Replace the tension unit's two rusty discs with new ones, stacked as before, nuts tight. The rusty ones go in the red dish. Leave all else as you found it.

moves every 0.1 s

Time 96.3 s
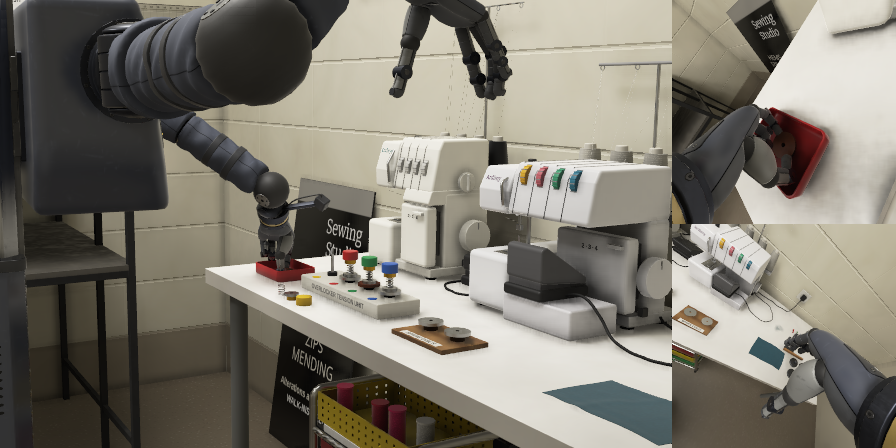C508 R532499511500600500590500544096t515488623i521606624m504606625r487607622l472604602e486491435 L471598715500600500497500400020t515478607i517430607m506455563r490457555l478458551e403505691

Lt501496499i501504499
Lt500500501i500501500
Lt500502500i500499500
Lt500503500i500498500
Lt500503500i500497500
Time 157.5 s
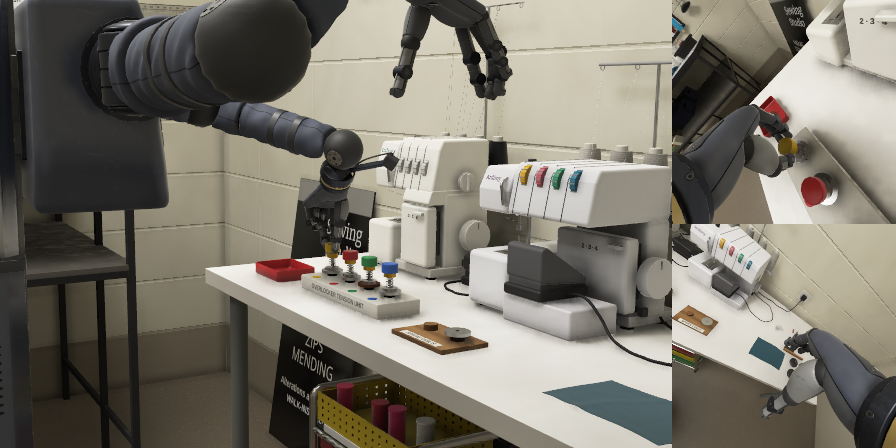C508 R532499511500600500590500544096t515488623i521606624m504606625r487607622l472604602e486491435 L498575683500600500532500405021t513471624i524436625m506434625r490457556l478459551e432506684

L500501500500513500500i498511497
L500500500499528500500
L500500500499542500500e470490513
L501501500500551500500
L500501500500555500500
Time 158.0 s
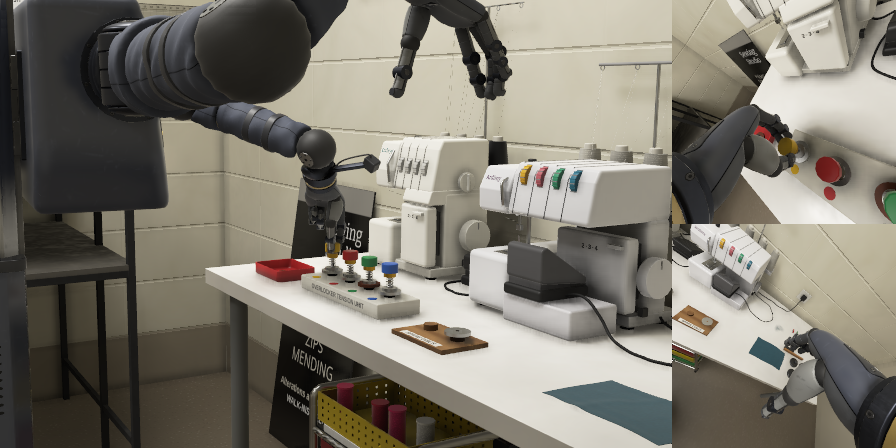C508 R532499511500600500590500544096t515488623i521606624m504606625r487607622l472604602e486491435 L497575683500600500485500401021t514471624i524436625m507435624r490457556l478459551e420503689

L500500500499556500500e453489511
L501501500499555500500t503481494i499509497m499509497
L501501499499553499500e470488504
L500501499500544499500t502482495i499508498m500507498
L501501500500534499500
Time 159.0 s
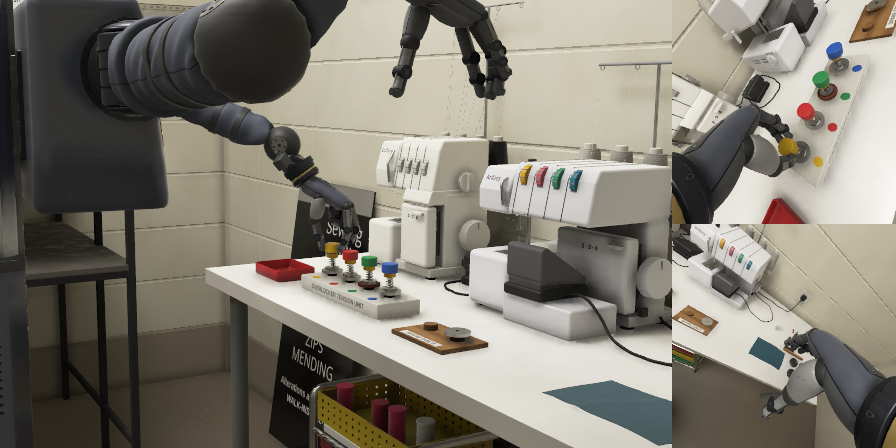C508 R532499511500600500590500544096t515488623i521606624m504606625r487607622l472604602e486491435 L497575683500600500401500511021t515472625i524437625m506436625r490457556l478459551e401495692

L501501500500527500500t501486496i499506498m500504498
L501501500500531500500
L501501499500538500500i499506498m500504499e521512498
Re502502501 L501501499500543500500t500483495i498507498m500505498
L501500499500548501500t500481495i498509498m499507498
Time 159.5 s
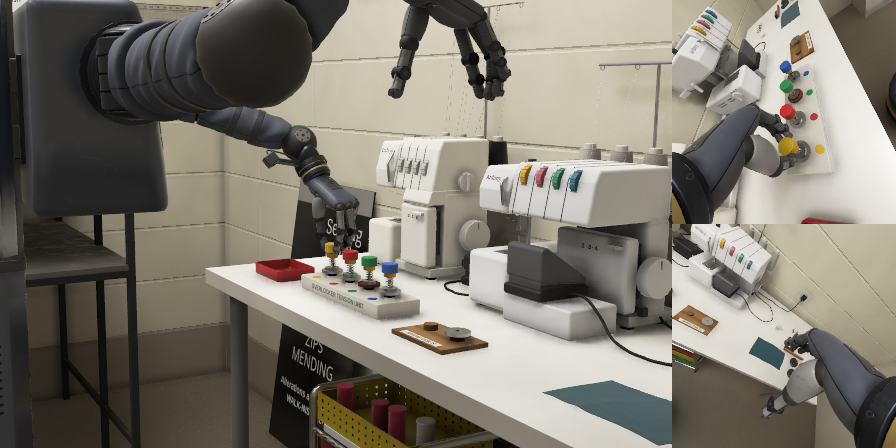C508 R532499511500600500590500544096t515488623i521606624m504606625r487607622l472604602e486492435 L497575683500600501429500571022t516472624i524436625m506435625r490457556l478459551e410500691

L501501499500554501500t500479493i498510497
L501501499499557500500t500479494
L501501499500557501500t499481494
L501501498500557501500t499482495i499510497e557503473
L501501498501557501500t499483495i499509497
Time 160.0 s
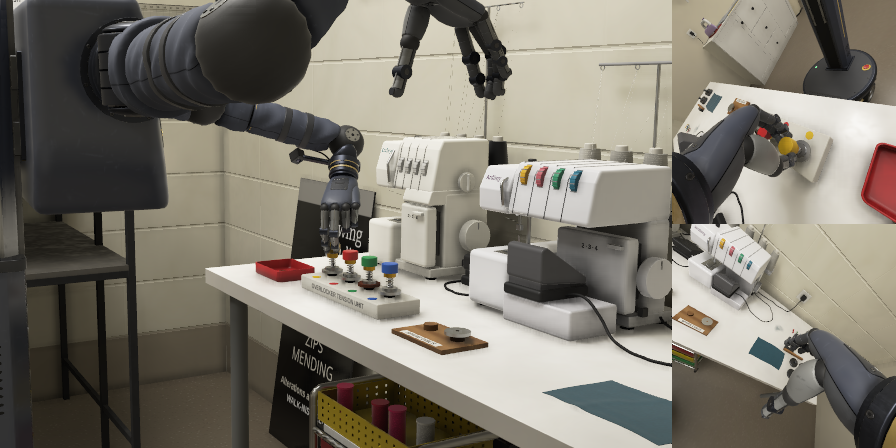C508 R532499511500600500590500544096t515488623i521606624m504606625r487607622l472604602e486491435 L497576683501600500523500597021t516472624i524436626m506435625r490457556l478459551e436505682

L501501498501557501500m500506498
L501500499501555502500t498484496
L501500499501548502500e522493483
L501500498501537501500t498484495
L500500498501522501500
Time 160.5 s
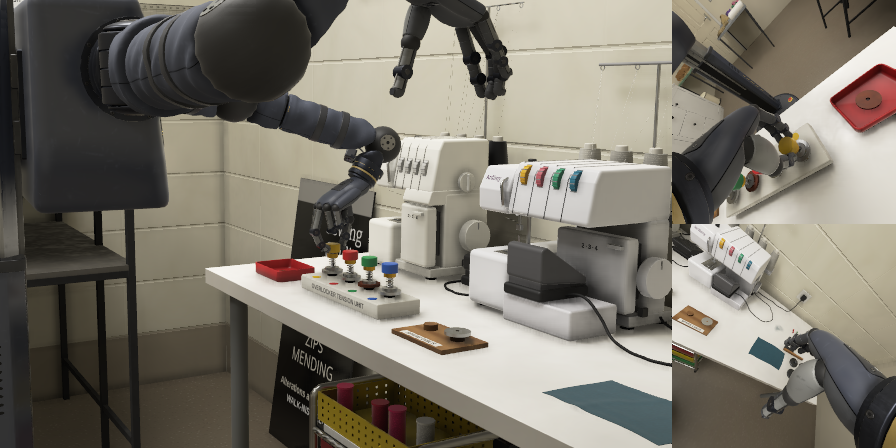C508 R532499511500600500590500543096t515488623i521606624m504606625r487607622l472604602e486491435 L497575683501600500590499543021t515471625i525435625m506435625r490457556l478459551e450503673

hold
hold
hold
L500500499500497501500t499492498i499505499m500504499
L500500499500493501500t500500501i500501500m500501500
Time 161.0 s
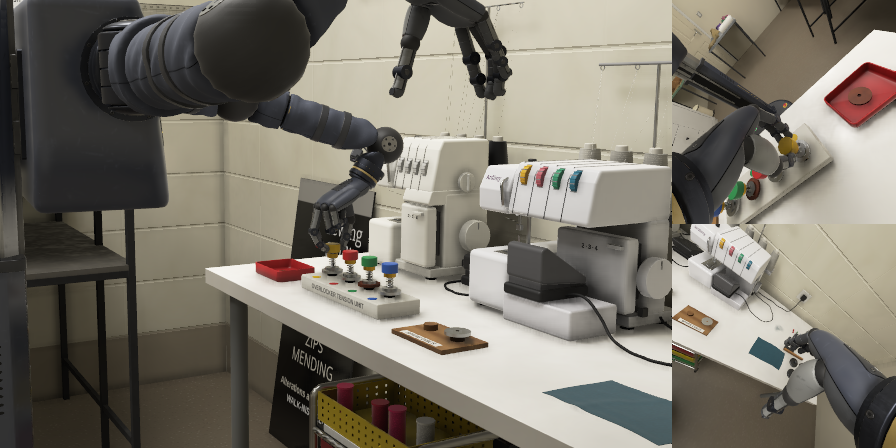C508 R532499511500600500590500543096t515488623i521606624m504606625r487607622l472604602e485491435 L497575683500600499592500540022t515472624i525435625m506434625r490457556l478459551e451503672

L501500498500484501500t500501500i500498500m500499500
L501500499501473500500t500502500i500497500m500497500
L500501499501461500500t500503499i500496499m500496499
L499500500500453500500t500504500i499497500m500496500r500501502l500501501e478503517
L499500501500449500500i499497500r500500504l501502505
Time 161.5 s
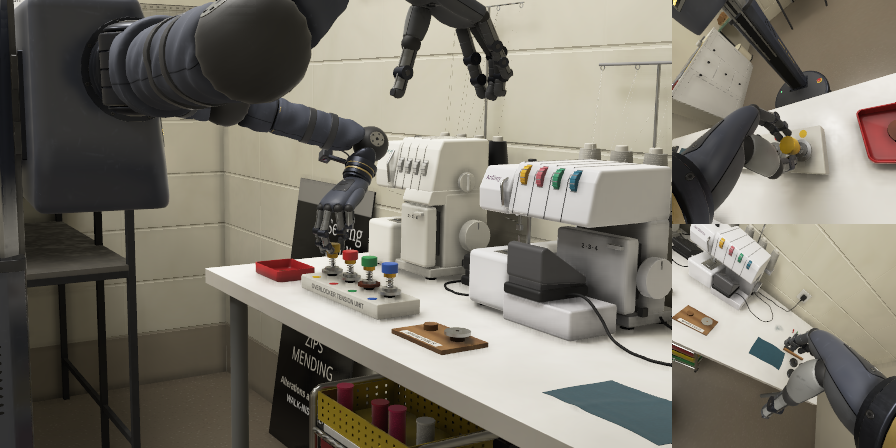C508 R532499511500600500590500543096t515488623i521606624m504606625r487607622l472604602e485491435 L498576683500600501549499587032t515476624i525430625m506430625r490458557l478459551e445506676

L499500501500449500500t500502500r500501504l500501504e461499525
L499499500499449500500i499500500r500503504l500501503
L499499500499448500500r500503504l500500502e448494523
L499500500500448500500m501500500r500501505
L498500500500449499500l501500502
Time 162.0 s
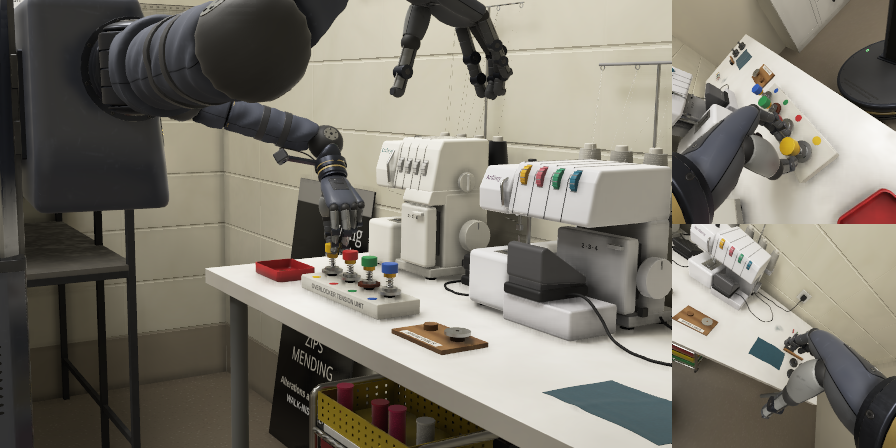C508 R532499511500600500590500544096t515488623i521606624m504606625r487607622l472604602e486491435 L498576683499600500466499594033t515477624i523429625m506429625r490460564l478461556e422504688

L498500500500450499500e451489512
L499499499500451499500l500500502
L500500499500459500500l500500502e474483505
Re500500500 L500500499500468500500
L500500500500471500500
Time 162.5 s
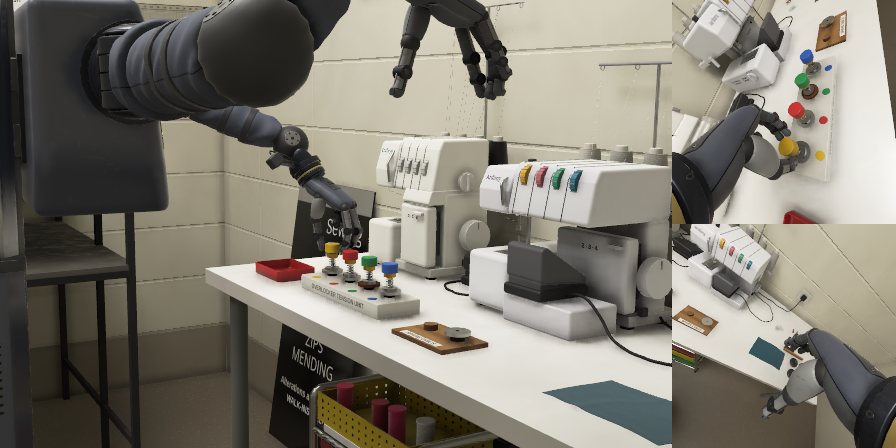C508 R532499511500600500590500544096t515488623i521606624m504606625r487607622l472604602e486492435 L498575683499600500406499535033t515477624i523429625m507429625r490460566l479461559e404496692

L500499499500472499500
L499500499500474500500e497490500
L500500499500475500500e495501501
L500501500500475500500
L500500501500474500500
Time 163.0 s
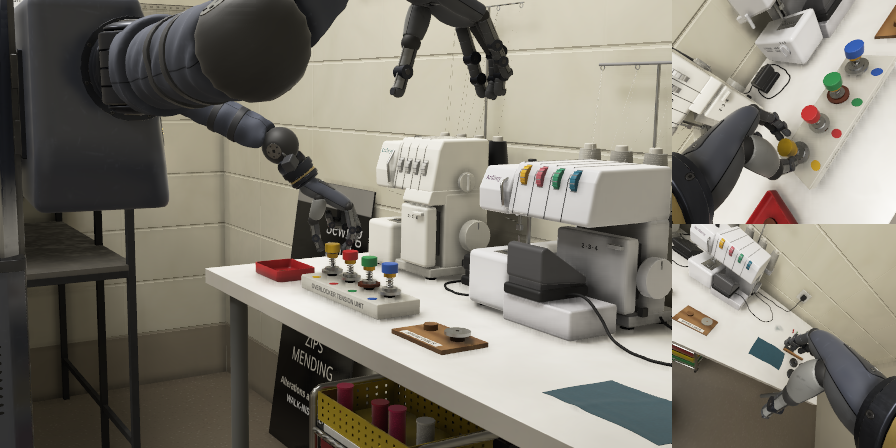C508 R532499511500600500590500543096t515488623i521606624m504606625r487607622l472604602e485491435 L497576683500600500401500488033t515477624i523429625m507429625r490460566l479461559e402493692

L500500501500470500500
L501499501500465500500
L501499500500460499500e516505499
L501499500500454500500
L501499500500450500500
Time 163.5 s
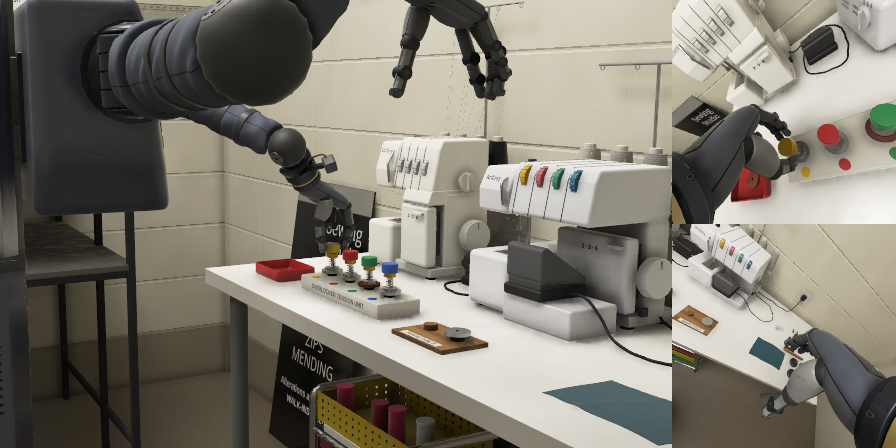C508 R532499511500600500590500544096t515488623i521606624m504606625r487607622l472604602e486492435 L498575683500600499434500425033t515477624i523429625m507429625r490460566l479461559e408496691

L501500500501448500500e541506492
L500501500501448501500
L500500500500448501500e544506486
L500500499499451501500
L500500499500459501500
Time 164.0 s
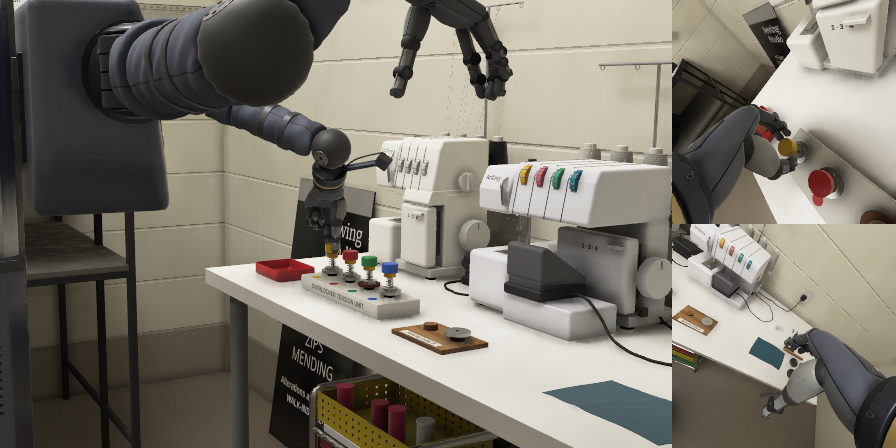C508 R532499511500600500590500544096t515488623i521606624m504606625r487607622l472604602e486492435 L498575683501600500520500402033t515477624i523429625m507429625r490460566l479461559e429500686

L499501499500471501500
L500500500500486500500
L500500500500496500500
hold
hold
Lt500495500i500505500m500505500
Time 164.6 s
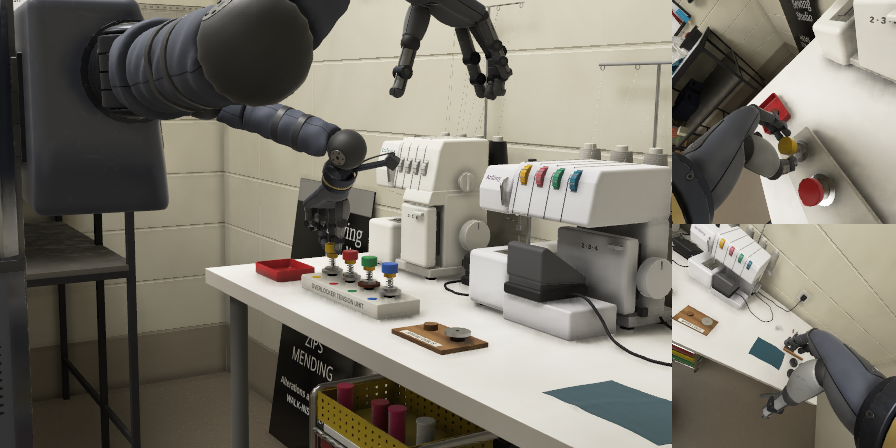C508 R532499511500600500590500544096t515488623i521606624m504606625r487607622l472604602e486492435 L498575683500600500538500408033t515477624i523429625m507429625r490460566l479461559e435503683

hold
Lt500495500i500505500m500505500
Lt501494499i500503499m499503499
Lt502484495i499508498m499508497r500500497l500500498
Lt502476491i498511496m499511495l501500497
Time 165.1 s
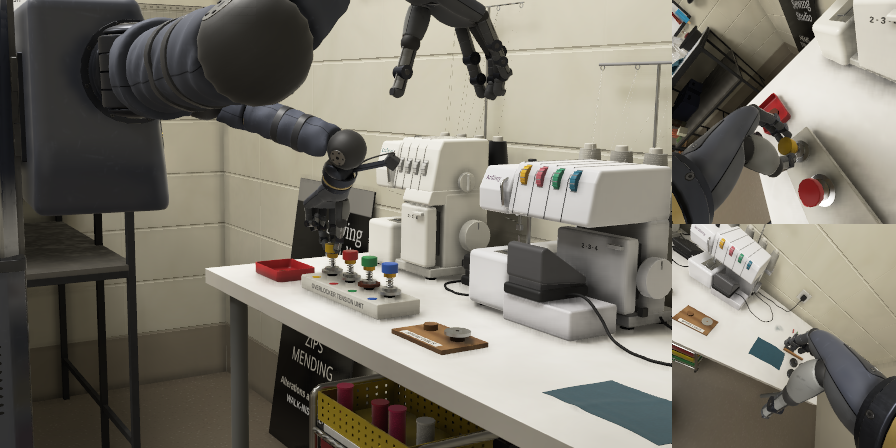C508 R532499511500600500590500544096t515488623i521606624m504606625r487607622l472604602e486492435 L498575683500600500538500408023t515471624i524435625m506433625r490460565l479461559e435503683

L500499500500505500500t502480493i499510497m500510496r500500497
L499499500500516500500t501486496i499508498m500509497r500500497l501499498
L499499500500530500500t500486496r500500497l500500498e480490510
L500499501500542500500t500487496r500500497l500500498
L500499500499549500500t500488497i499507499m500507498r500500497l500500498
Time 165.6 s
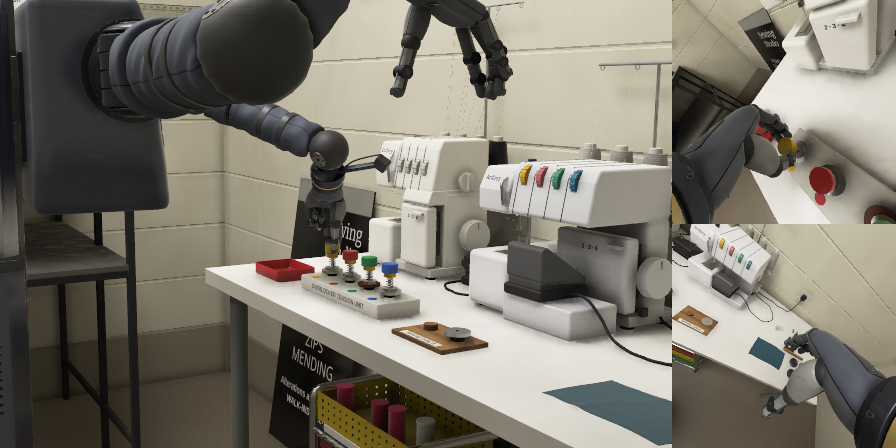C508 R532499511500600500590500544096t515488623i521606624m504606625r487607622l472604602e486491435 L498576683500600500507500400021t516471624i523435625m506434625r490460561l479460555e427500687

L500499500499551500500i499506499m500506498l500499498e457490514
L500499500500552499500t500488497i500505498m500505498r500499498l500499498
L500500500500552499500t500488497i500504498r500499498l500499498
L500499500500550500500t500489497i500503499e465492506
L500499500500544500500t500487496i499504499r499499499l500499499
